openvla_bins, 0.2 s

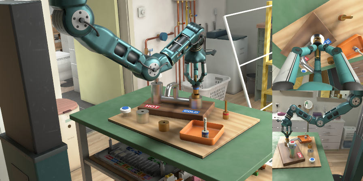R 262 -40 1512, 7 94 32, -21 33 -92, 4, tips 0 -11 152, 9 5 152, -8 5 152. Base. Camera 631, -6 -94 -32

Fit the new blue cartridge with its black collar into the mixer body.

128 131 129 128 128 128 0 128 128 128 128 128 128 128 128 128 128 128 128
